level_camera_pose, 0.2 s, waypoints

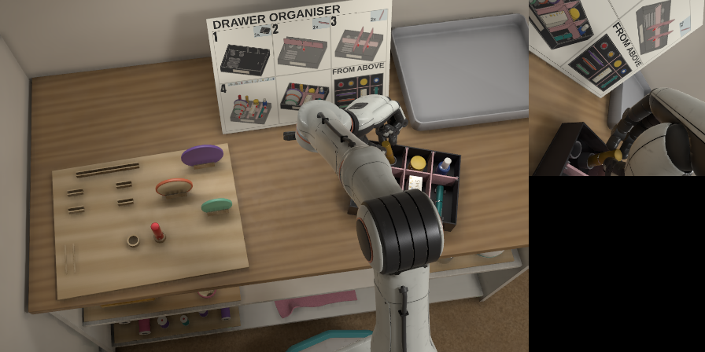R 268 1300 661, 52 82 -22, 38 1 92, 9, tips 23 54 173, 31 84 174, 6 84 175, -14 57 94, -30 56 85. Base. Camera 1391, 0 91 41, 100 1 0
R567825415552582478538501592009t500500500i500500500m500500500r500500500l500500500 B500500500

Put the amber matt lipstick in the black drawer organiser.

R568825415546587480538501592000t501509497i499495498m500496498
